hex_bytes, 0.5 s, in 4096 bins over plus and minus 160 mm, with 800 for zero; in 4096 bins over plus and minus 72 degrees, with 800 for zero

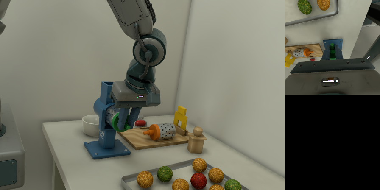R -14 244 655, -16 94 31, -88 1 -48, 17. Camera 374, 3 24 97, 99 -12 0

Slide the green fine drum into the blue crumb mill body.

5257FA90B800800800FF1
